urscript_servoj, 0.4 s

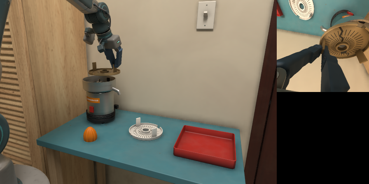R joints 8 15 96 -4 42 10, 643 -102 288, 43 -12 -89, 27 96 0, 5. Torso joints 43. Camera -249 -461 439, 92 26 -28, 27 -96 0
servoj([0.1454, 0.2660, 1.6753, -0.0770, 0.7388, 0.1688])
rq_move(241)
set_torso([0.043])

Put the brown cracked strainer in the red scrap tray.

servoj([0.3387, 0.2490, 1.7088, -0.0560, 0.7315, 0.1301])
rq_move(255)
